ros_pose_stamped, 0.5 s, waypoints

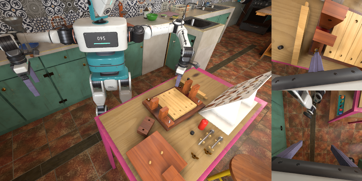R 340 -390 174, 0 0 -100, 92 40 0, 128. L 279 512 66, 0 -1 -100, 80 -60 0, 0. Base. Camera 970 121 678, -73 9 -68, 11 99 1
right_pose: {position: {x: 0.3403, y: -0.3896, z: 0.1744}, orientation: {x: 0.549, y: 0.836, z: -0.001, w: 0.001}}
right_gripper: {position: 0.1280}
left_pose: {position: {x: 0.2785, y: 0.5120, z: 0.0656}, orientation: {x: 0.894, y: 0.448, z: -0.003, w: 0.002}}
left_gripper: {position: 0.0000}
base: {forward: 0.0000, left: 0.0000, turn_left: 0.000}

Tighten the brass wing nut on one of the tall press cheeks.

right_pose: {position: {x: 0.3404, y: -0.3894, z: 0.1742}, orientation: {x: 0.549, y: 0.836, z: -0.001, w: 0.000}}
left_pose: {position: {x: 0.2798, y: 0.5128, z: 0.0657}, orientation: {x: 0.972, y: 0.235, z: 0.000, w: 0.004}}
base: {forward: -0.0002, left: 0.0002, turn_left: 0.000}
